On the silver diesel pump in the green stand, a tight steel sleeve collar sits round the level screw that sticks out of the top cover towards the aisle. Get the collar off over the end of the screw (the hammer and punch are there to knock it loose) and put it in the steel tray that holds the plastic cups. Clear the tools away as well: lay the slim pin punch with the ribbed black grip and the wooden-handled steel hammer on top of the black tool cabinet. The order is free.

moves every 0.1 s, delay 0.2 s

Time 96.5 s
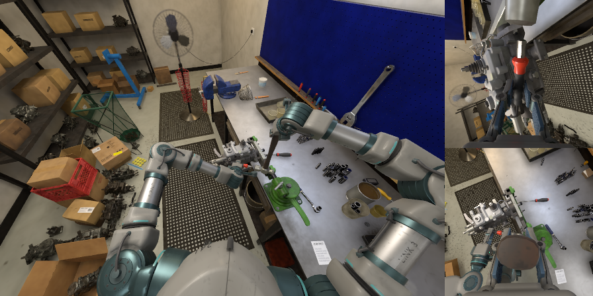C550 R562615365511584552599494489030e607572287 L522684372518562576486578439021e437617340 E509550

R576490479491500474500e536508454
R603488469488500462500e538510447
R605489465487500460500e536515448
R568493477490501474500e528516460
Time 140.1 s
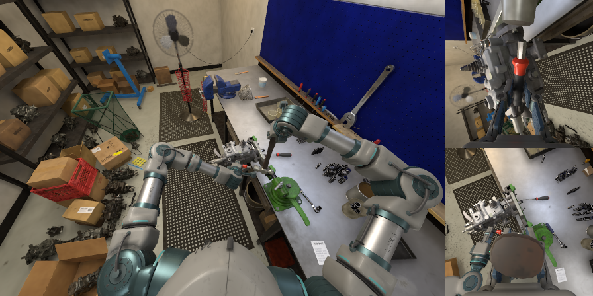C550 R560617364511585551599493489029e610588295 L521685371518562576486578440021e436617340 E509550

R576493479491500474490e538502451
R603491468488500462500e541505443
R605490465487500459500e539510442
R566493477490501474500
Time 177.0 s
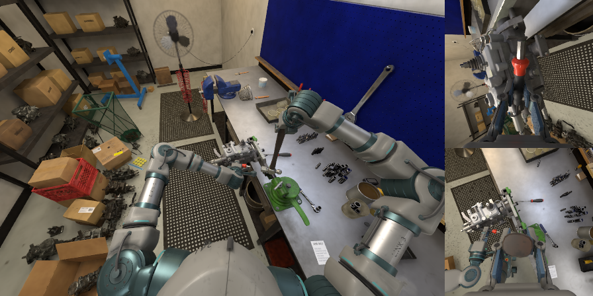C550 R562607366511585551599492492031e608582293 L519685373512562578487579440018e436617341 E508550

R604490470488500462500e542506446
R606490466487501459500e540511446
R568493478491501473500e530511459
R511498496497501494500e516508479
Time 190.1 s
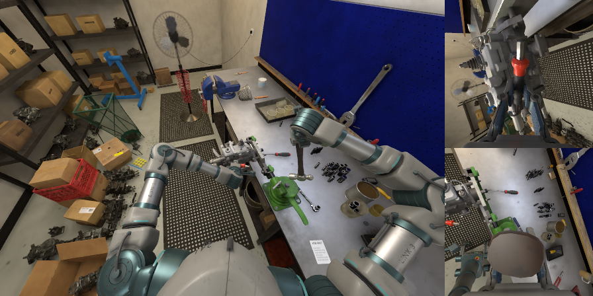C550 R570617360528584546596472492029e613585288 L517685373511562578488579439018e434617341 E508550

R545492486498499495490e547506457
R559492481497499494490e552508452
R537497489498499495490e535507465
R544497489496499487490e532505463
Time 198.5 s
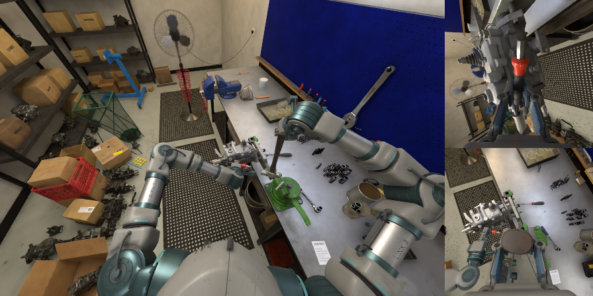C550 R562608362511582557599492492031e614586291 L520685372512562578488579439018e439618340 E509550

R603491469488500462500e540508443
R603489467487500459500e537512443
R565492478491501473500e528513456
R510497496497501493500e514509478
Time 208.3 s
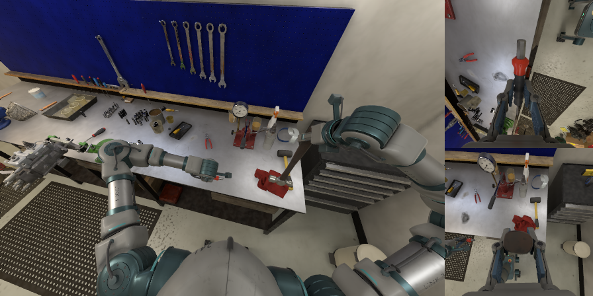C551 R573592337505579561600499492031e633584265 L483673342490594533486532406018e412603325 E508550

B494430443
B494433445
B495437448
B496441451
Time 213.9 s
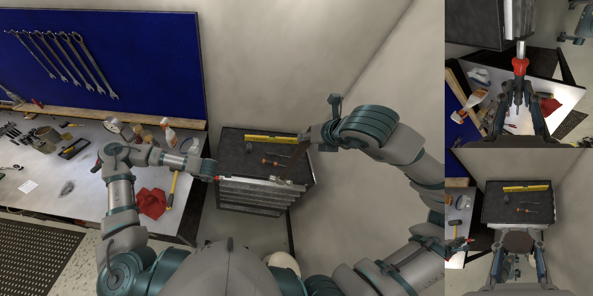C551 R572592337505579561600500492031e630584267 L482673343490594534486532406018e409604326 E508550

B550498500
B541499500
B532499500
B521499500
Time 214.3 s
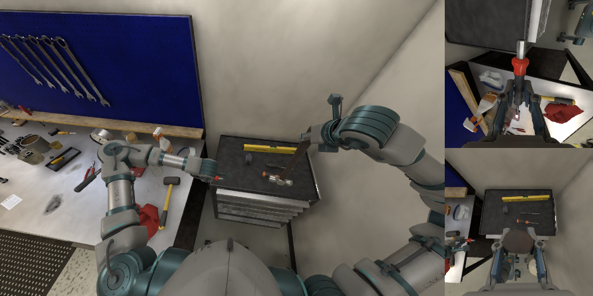C551 R572592336505579561600500492031e631584265 L482673342490594533486532406018e409603323 E508550

B510499500
hold
hold
hold
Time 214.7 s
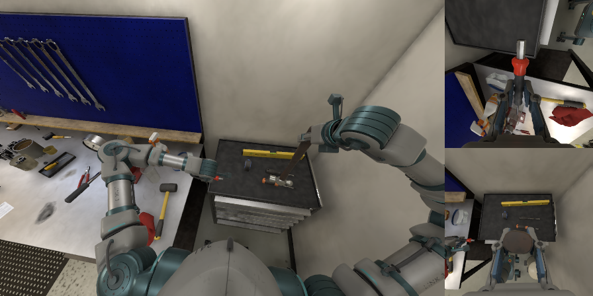C551 R572592336505579561600500492031e631584264 L482673341490594533486532406018e409603323 E508550

hold
hold
hold
hold
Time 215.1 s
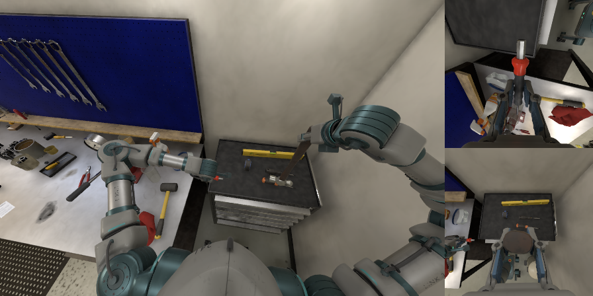C551 R572591337505579561600500492031e631584267 L482673343490593534486532406018e409604326 E508550

hold
L505502508500503500500
L513507522500506500500
L521512534500509500500
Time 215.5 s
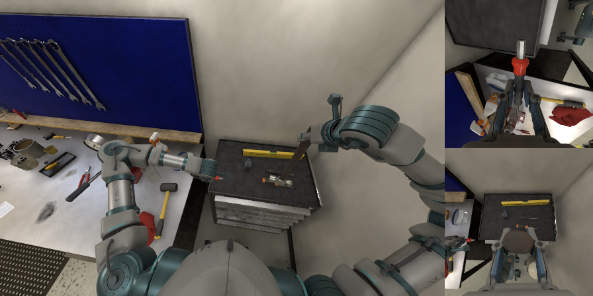C551 R572592337505579561600500492031e631584266 L482673342490594534486532406018e409604325 E508550

L525514540501512500500
L527515543501513499500
L527515542501513499500
L527516541501512500500
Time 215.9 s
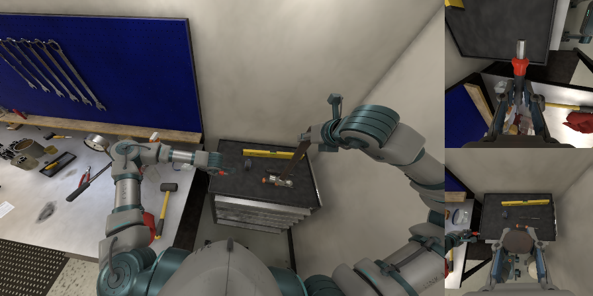C551 R572592337505579561600500492031e631584266 L490678356493594534475531408018e417607329 E508550

L526519539501512500500
L524522537500511500500e533517507
L522524536499510500500e536518505
L521526534498509501500
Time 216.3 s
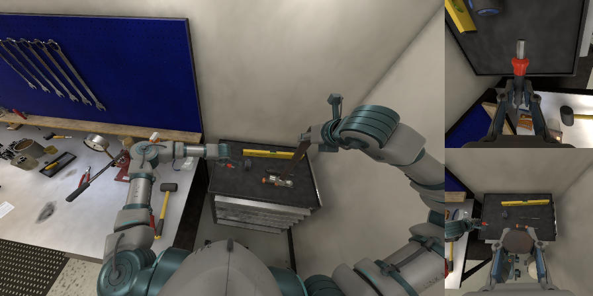C551 R572592337505579561600500492031e631584266 L502687374499594534459531414018e429614332 E508550

L519529531498508501500
L519530529498508501500
L518529528498507501500
L516524523499506501500
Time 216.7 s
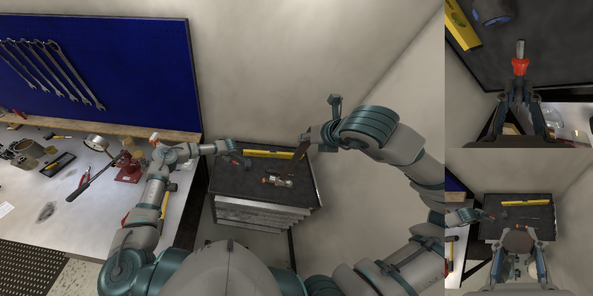C551 R572592337505579561600500492031e631584266 L512699390501595530448526419018e445623333 E508550

L512518516500505501500
L505509507
L500501501
hold
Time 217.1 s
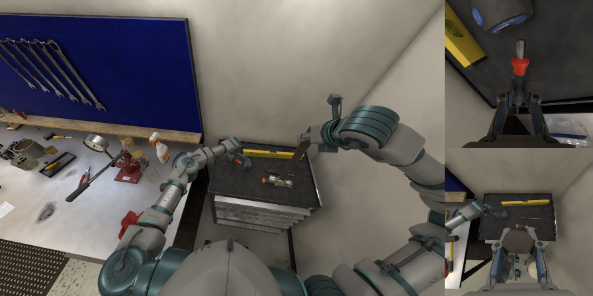C551 R572592337505579561600500492031e630584266 L519711400502596526440522423018e465634329 E508550

L497497497500500500500
hold
hold
hold
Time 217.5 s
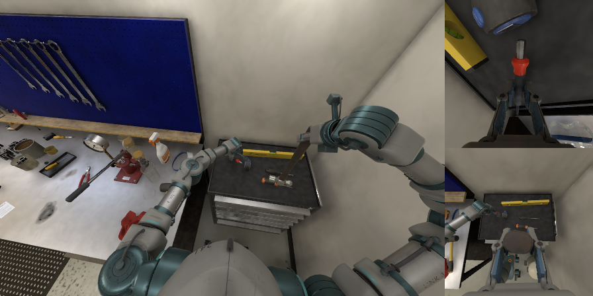C551 R572592337505579561600500492031e630584266 L519712402502596527440523424018e467635329 E508550

hold
L496502492499499501500
L494507486498499501500
L493511480497498502500
L492513478496498502500
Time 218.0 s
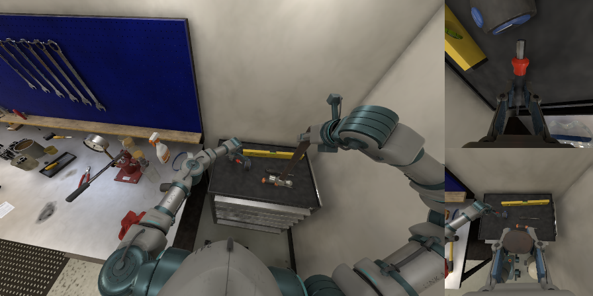C551 R572592337505579561600500492031e630584266 L519713401501596526440522423018e467635329 E508550

L493514483497498502500
L495512490
L498508494
L499504497500500500500
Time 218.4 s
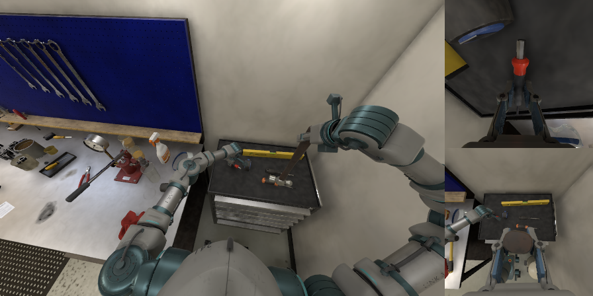C551 R572592337505579561600500492031e630584266 L517719394497597522441517421018e463637329 E508550

L499502497
R498497499
hold
hold
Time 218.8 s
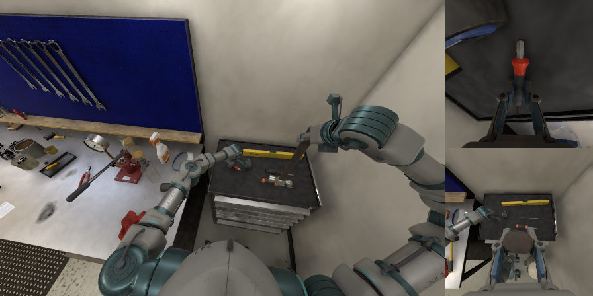C551 R572592337505579561600500492031e630584267 L517721393497598522441516420018e465639329 E508550

L499500497
L499498497500500500522
hold
L498498498
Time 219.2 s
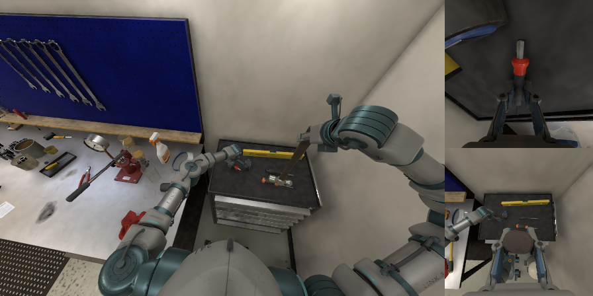C551 R572592337505579561600500492031e630584267 L517721393497598522441516420018e464639329 E508550

hold
L497497498
L497488496
L497476495500500499500
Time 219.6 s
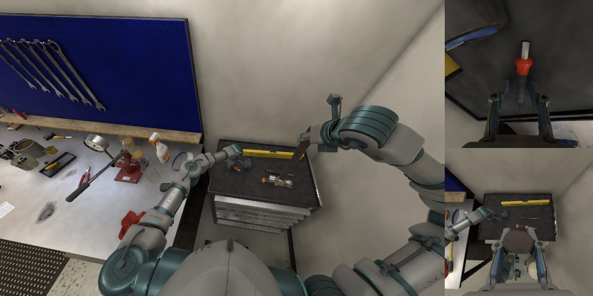C551 R572592337505579561600500492031e630584267 L517721393497598522441515420040e464639329 E508550

L498464492499500497500
L498458490498499495503
L499466488496499490500
R498497497500499500500 L500478488493498485505
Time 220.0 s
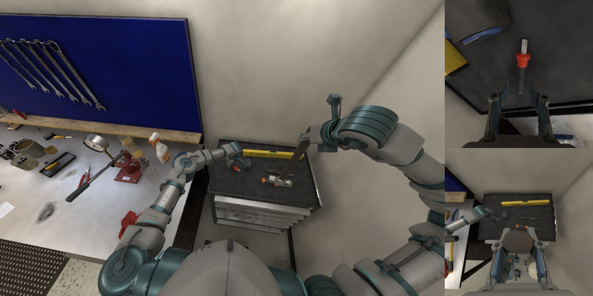C551 R572592337505579561600500492031e630584266 L516713391498598521442516420040e458633331 E508550

R497498500500496500500 L500487489492498483500
R496499502500491500500 L500490489492498482500
R496501504500486500500 L500492489492498482500
R495502504500483501500 L501491489492498482504
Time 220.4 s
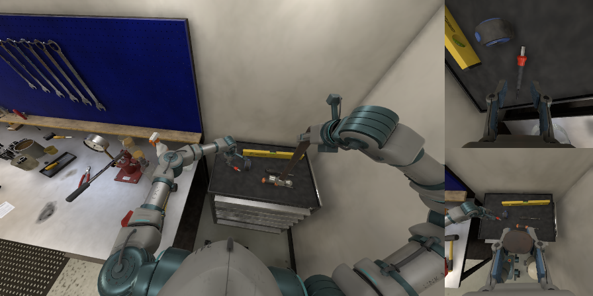C551 R572592337504579561600500494031e630584267 L517702387516598514447520417045e445629333 E508550

R495502504501482501500 L502491489492498483500
R495502504501482501500 L501491489492498483500
R496502505500482500500 L501491489493498482500
R495502505499482500500 L500490490493498482504
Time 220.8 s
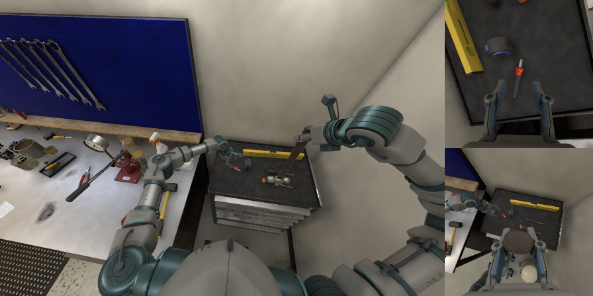C551 R570594340489579560598500518031e633589265 L518698383540592504456523413049e434633332 E508550

R494502505500482500500 L500490490492498482500
R494502505501482501500 L500491489492498482500
R495502504501482501500 L501491489493498482500
R496502504500482501500 L500490489493498483504
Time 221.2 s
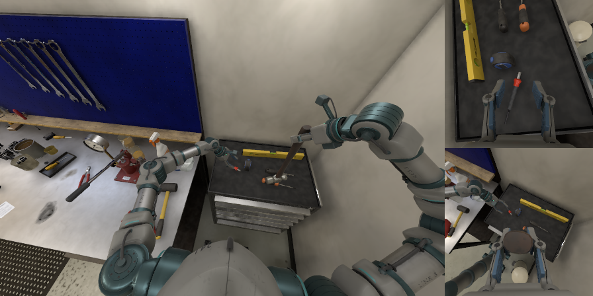C551 R569597343473579555590500544031e634594266 L519695380562578496465524409053e425640329 E508550

R495502504500482500500 L500490489493498483500
R494502504500482500500e496504510 L501490489493498482500
R493503505500482500500e495504511 L501490489492498482500
R491504506500482500500e493505515 L500490490492498482504
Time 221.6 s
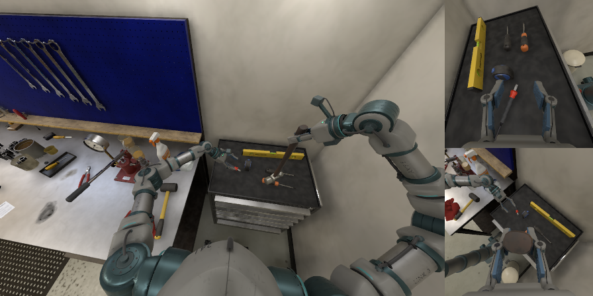C551 R568599346459579546575500566031e634598268 L520691376580560491474522406057e419648324 E508550

R487507508500482500500e491506519 L500490489493498482500
R483509510500482500500e488507523 L500490489493498482500
R478512512500482500500e485505525 L501490489493498482500
R474513514500483500500 L501490490493499482505
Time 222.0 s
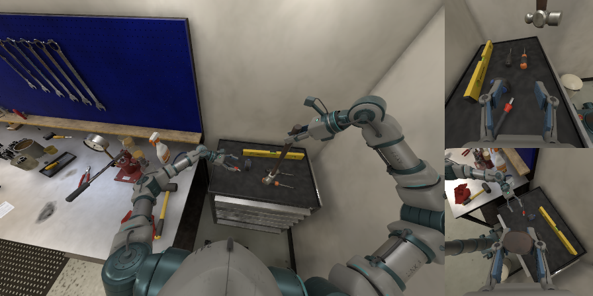C551 R564603349448579533554500584031e632599274 L520687372593536489482517403061e416657318 E508550

R472513514500485500500 L501489489493499482500
R473514514500486500500 L500489489492498483500
R473513513499486500500 L500489489492498483500
R474513512499486500500 L500489489493498483503
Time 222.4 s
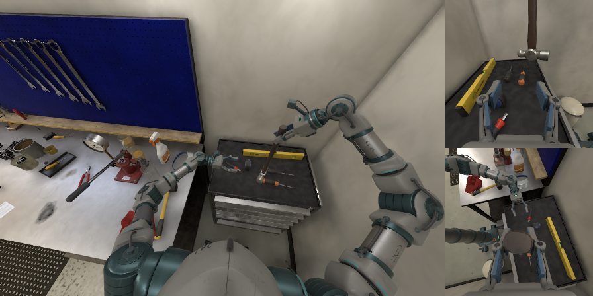C551 R555610356442579519531500595031e625602284 L521683368599510489488510401066e417667312 E508550

R478510510500488500500 L500491491494498485500
R483507508501491501500 L500493493496499488500
R491502503 L500495495498500493500
R497499498499499500500
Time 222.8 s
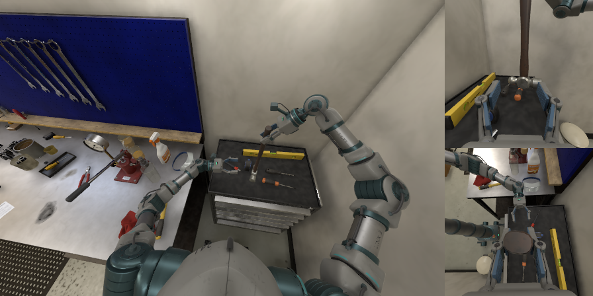C551 R544617362439579506511501599031e616605294 L521679365599486493493502400069e419676305 E508550

R500496497
L500498497
L501498497500500500495
L509496496
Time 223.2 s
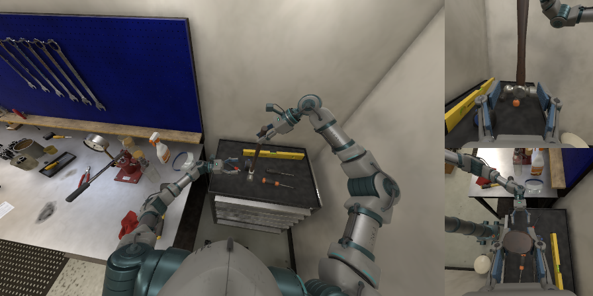C551 R542619363438579503507501600031e614605296 L521678364598480493493500400069e421678303 E508550

L519494495500500500486
L529492493
L535491492500500500493
L533492493
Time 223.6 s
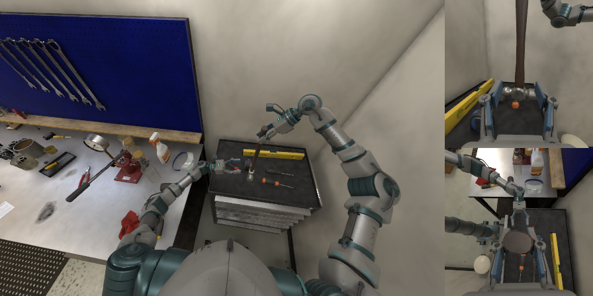C551 R542618363438579504507501600031e614605296 L524678364598479493493500400062e423678304 E508550

L526495495500499500497
L518497496e513497506
L511498497e509496506
L504498498e507498504
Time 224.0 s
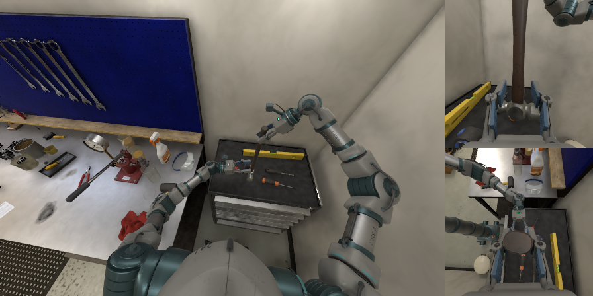C551 R542618363438579504507501600031e614605296 L539675361598479493493500400046e431679306 E508550

Le505499502
hold
L498498498500500500460
L498498498500500500460
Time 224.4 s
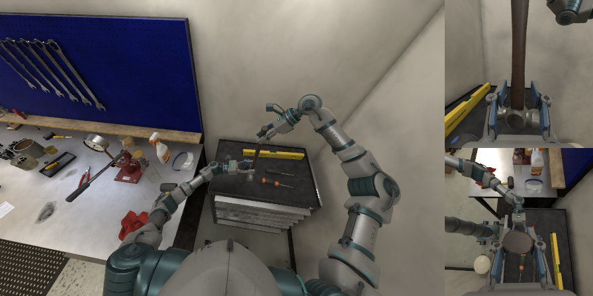C551 R542619363438579504507501600031e614605296 L542675361598479494494500400046e433678307 E508550

L498498498501500500460
L498498499501500500465
R499496498501499499500
L499498498500500500500
